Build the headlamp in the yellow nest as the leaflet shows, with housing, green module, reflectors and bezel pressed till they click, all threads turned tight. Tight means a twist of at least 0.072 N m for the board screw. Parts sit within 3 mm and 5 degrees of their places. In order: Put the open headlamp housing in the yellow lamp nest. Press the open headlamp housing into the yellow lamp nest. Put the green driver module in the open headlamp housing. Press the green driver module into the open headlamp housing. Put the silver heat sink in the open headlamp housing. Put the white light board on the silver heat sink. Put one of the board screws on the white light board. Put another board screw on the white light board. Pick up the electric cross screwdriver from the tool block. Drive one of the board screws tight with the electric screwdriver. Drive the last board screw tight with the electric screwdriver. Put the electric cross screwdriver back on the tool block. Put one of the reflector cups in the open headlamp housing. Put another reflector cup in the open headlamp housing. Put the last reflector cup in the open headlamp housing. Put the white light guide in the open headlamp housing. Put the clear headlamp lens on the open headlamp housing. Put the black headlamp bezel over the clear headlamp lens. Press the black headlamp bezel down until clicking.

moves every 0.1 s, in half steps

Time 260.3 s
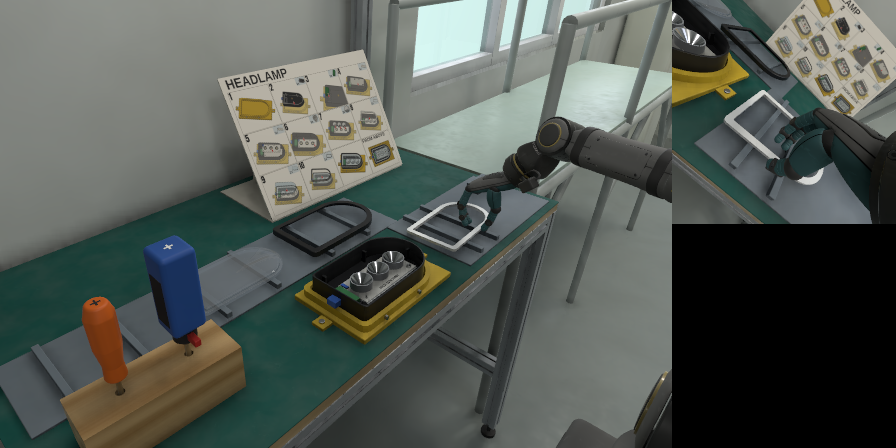C531 R567619449493599492425500566023t512522604i520557605m505557605e619571364

R498526500
R498516500
hold
hold
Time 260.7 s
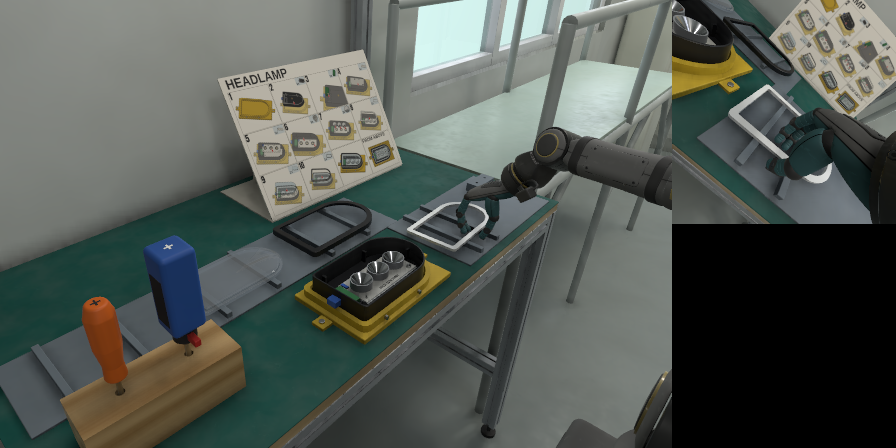C531 R567623448493599492425500566023t512522604i520557605m505557605e620572364

Rt500504500i500498500m500497500
Rt500506500i500495500m500495500
hold
Rt500505500i500495500m500495500
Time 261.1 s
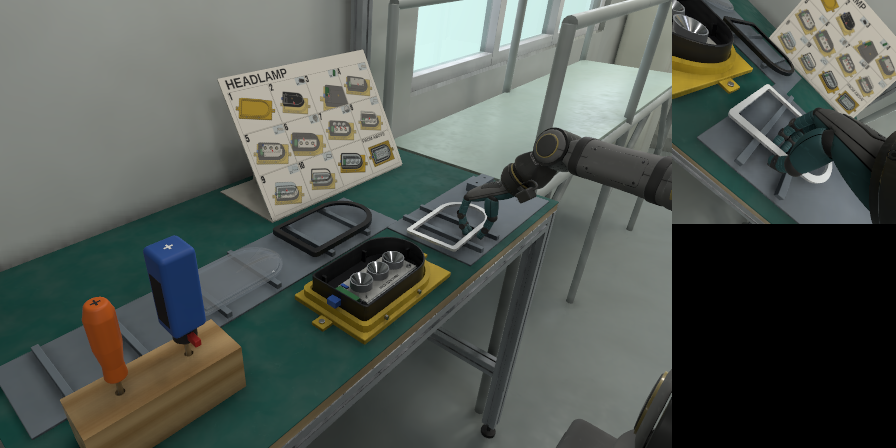C531 R567623448493599492425500566013t512527604i520553605m505553605e620572364

Rt500504500i500495500m500495500
Rt500504500i500495500m500495500
Rt500504500i500495500m500495500
Rt500499500m501500500
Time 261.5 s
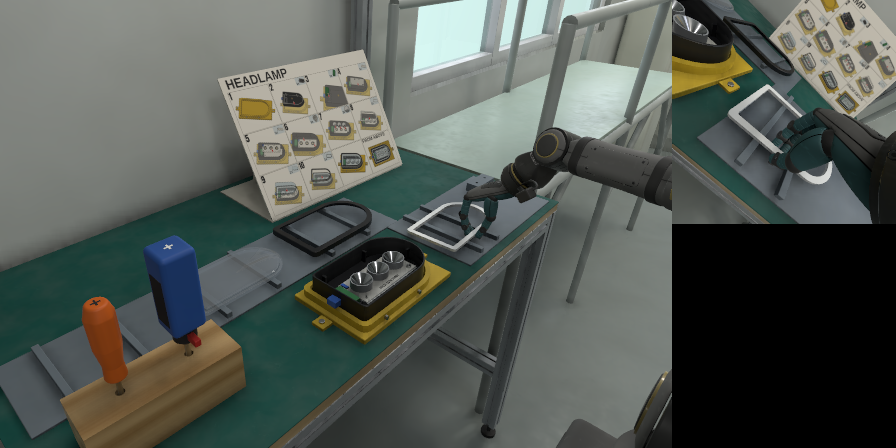C531 R567623448493599492425500566007t512529605i520548606m505548606e620572364

Rt501506498i499497499m500497498
Rt501513495i498495498m500495497
Rt502518493i498494497m499493496
hold
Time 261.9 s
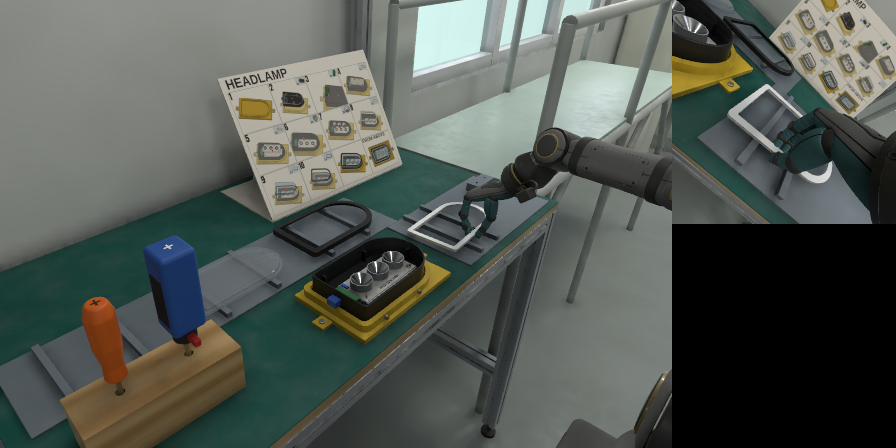C531 R567623448493599492425500566005t512531604i520548605m505548605e620572364

Ri499493497m499492497
Ri499492497
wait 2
R498492498
R496482497
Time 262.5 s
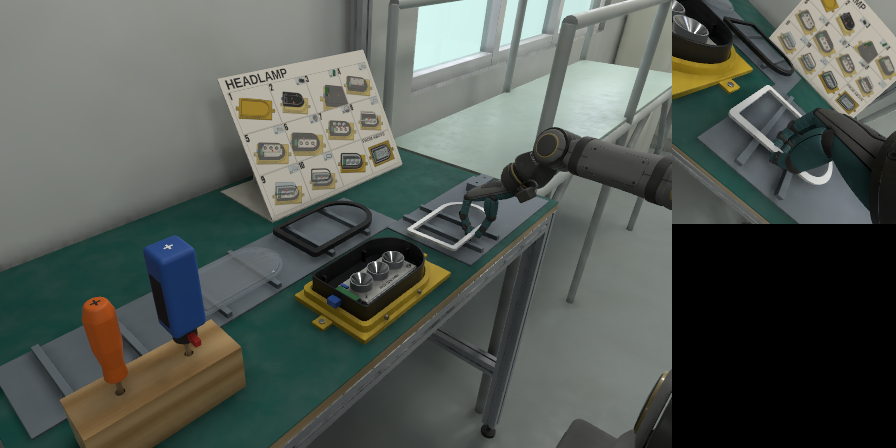C531 R567623448493599492425500566004t513531604i520548605m505548605e620572364

R495470495
R493458495
R491446492
R489438492498498500500e493480495
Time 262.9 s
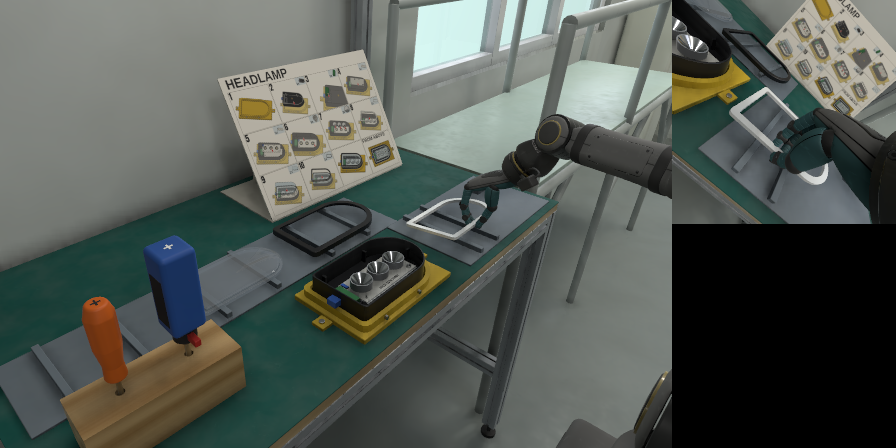C531 R566617447493599492425500566004t513531604i520548605m505548606e619569363

R491442492e493482497
R491452494e493486497
R495470495e496490497
hold
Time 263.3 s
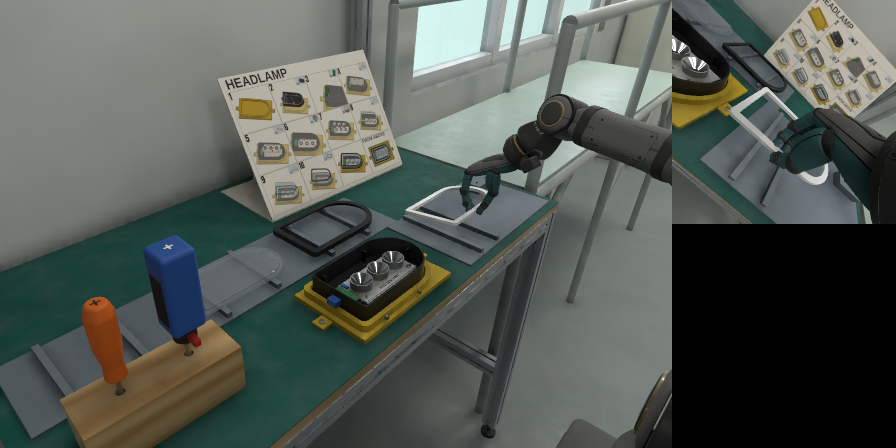C531 R565609446493599492424500566004t513531604i520548605m505548606e618566362

R498492500
hold
hold
hold
R493500493
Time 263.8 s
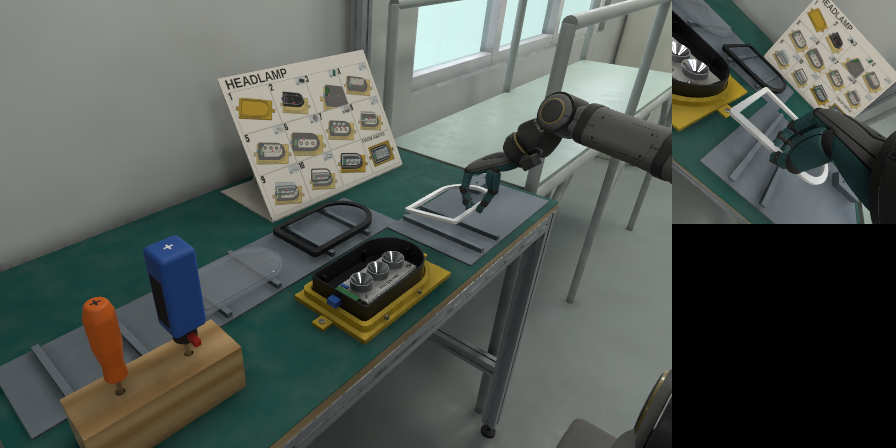C531 R565608446493599491424500565004t513531604i520548605m505548606e618566362

R485502483502502500500
R475502473
R466502463504502501500
R455502450t501515494m500492495
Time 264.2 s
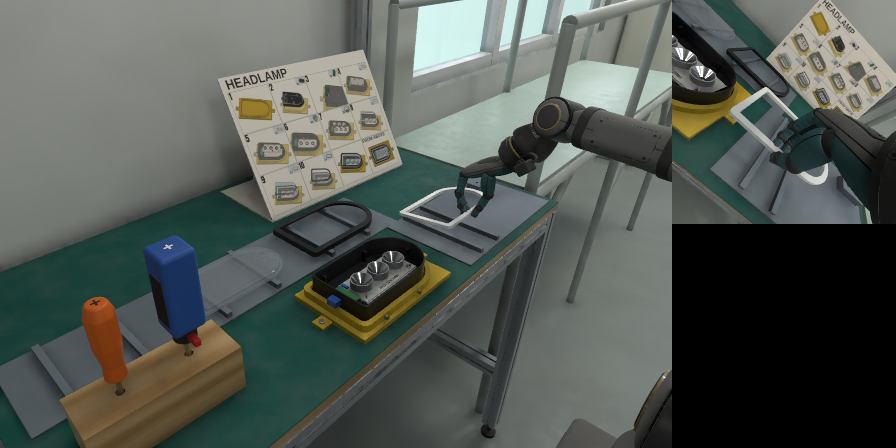C531 R562608443493599493425500566004t513531604i520548605m505548606e619564360

R443502436504500503500
R429502423506502503500e510462459
R423502414507502503500
R416504408507502503500
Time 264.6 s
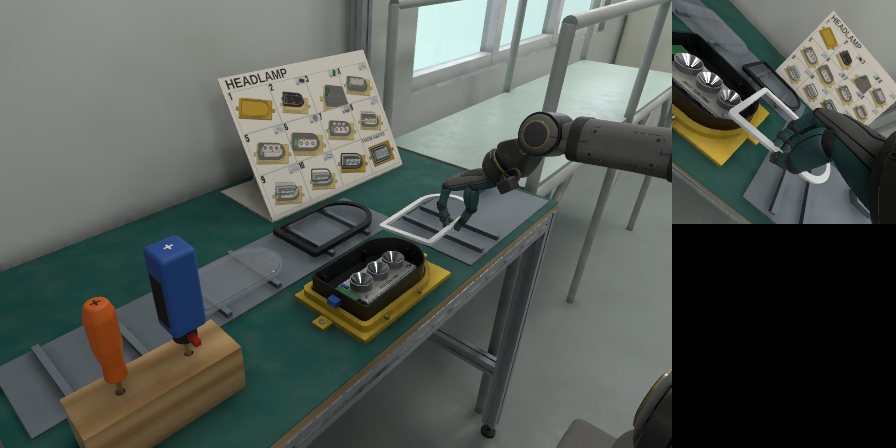C531 R550609430492600497426496567004t512531604i520548605m505548605e621557354

R414504406505502505500
R415506404505502505500
R416506406505500505500
R420506409506500503500
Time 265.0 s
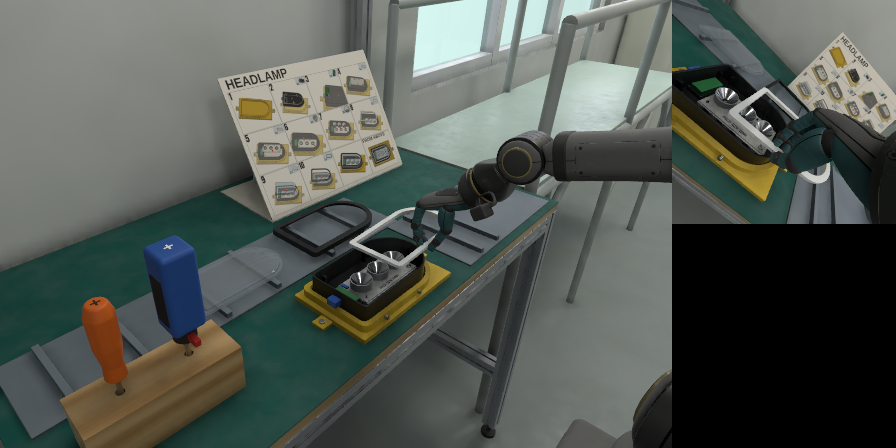C531 R536610415489599500427492567004t512531604i520548605m505548605e617548346

R425504416506500503500
R438504431504502503500
R451504446
R466504463502502502500
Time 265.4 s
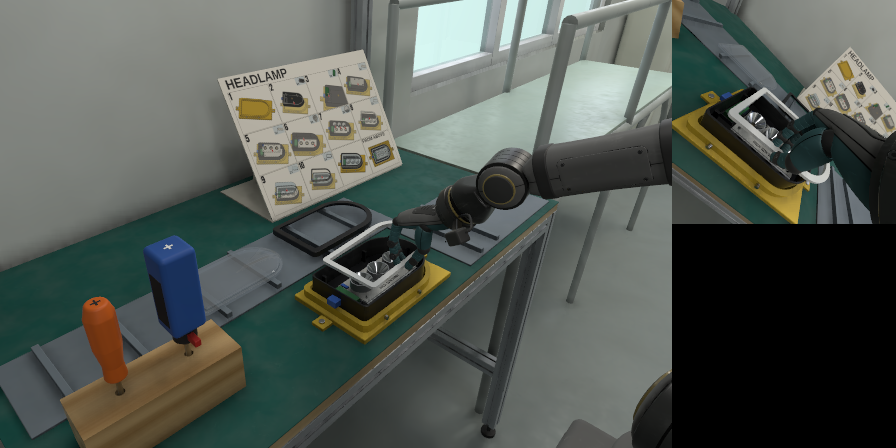C531 R526610404488599503427489568004t512531604i520548605m505548605e609539340

R475502473
hold
hold
hold
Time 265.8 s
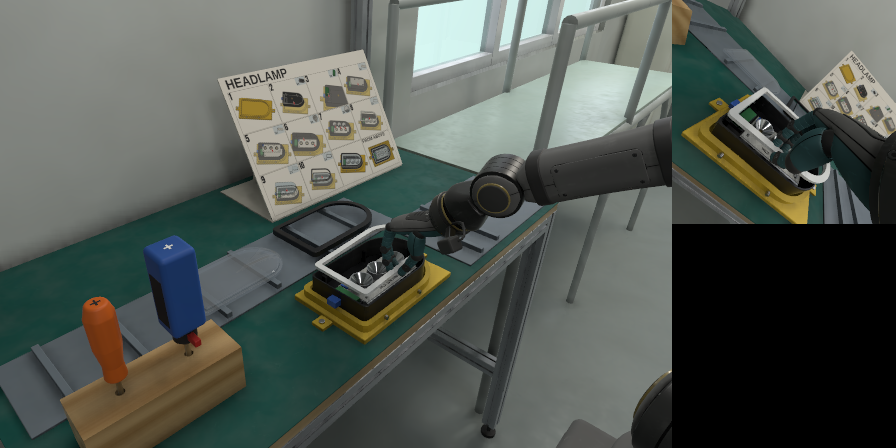C531 R524611401488599503428489568004t512531604i520548605m505548605e606537338

hold
hold
hold
R500498502
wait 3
R500498502498500500500
R499500504489500494500
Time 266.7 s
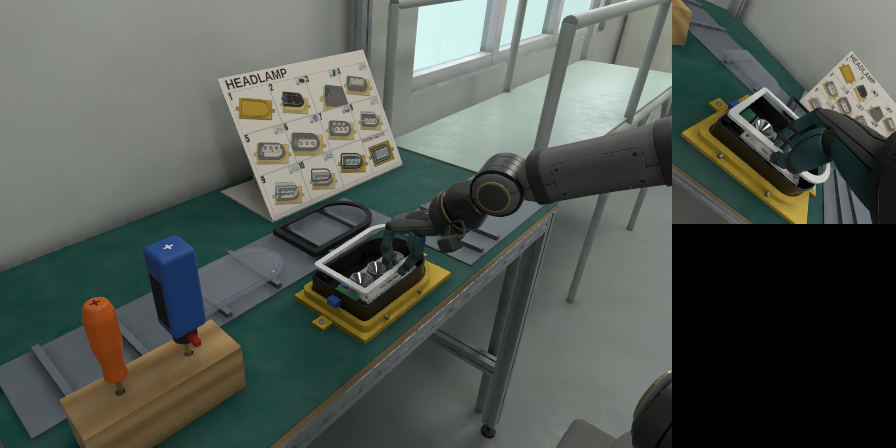C531 R524610401488599503428489568004t512531604i520548605m505548605e607537338

R497502504480500488500
R497506504478500488500
R497508504483500491500
R498510502
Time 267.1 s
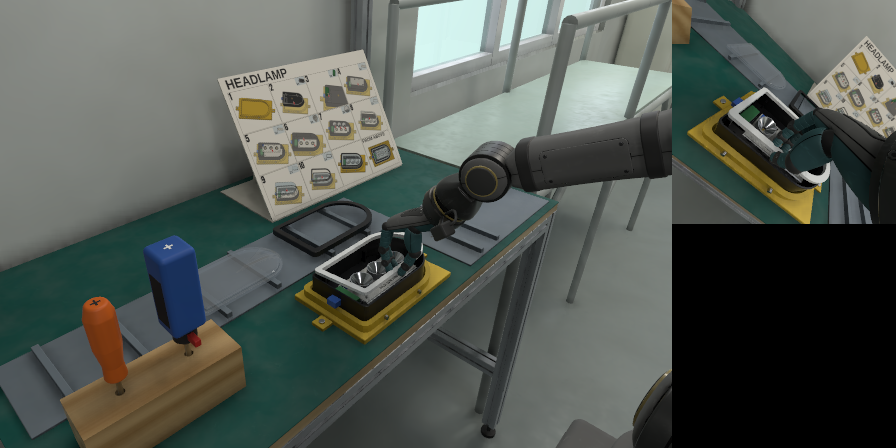C531 R524611401493600493427500569004t512531604i520548605m505548605e606539343

R498510502
R500512502
R500512500
R500512500
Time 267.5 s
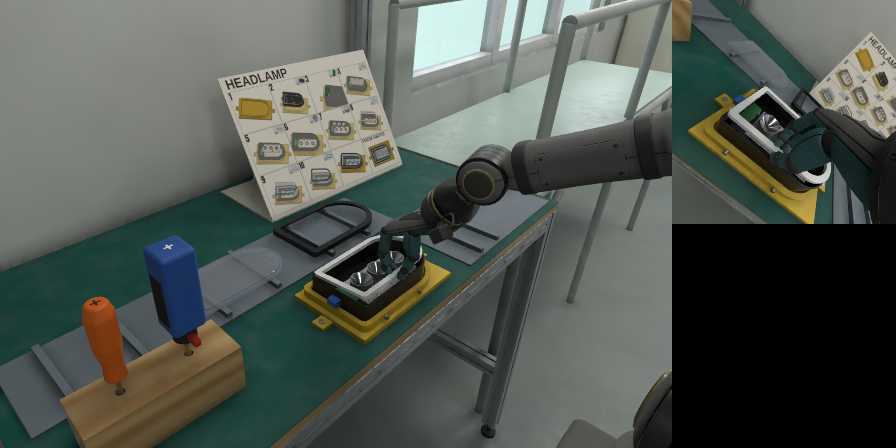C531 R524613401494599492427501569004t512531604i520548605m505548605e605539344

R500510500
Re503504507
hold
hold
